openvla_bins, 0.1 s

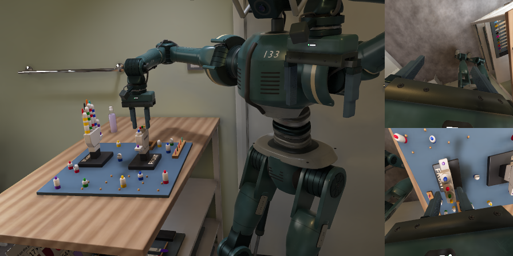R -184 -10 1297, 6 95 31, -99 0 17, 38. L 226 -44 647, 7 95 32, -58 -22 78, 110. Base. Camera 552, -7 -95 -32

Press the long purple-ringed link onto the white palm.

119 124 121 129 113 123 87 128 128 128 128 128 128 255 128 128 128
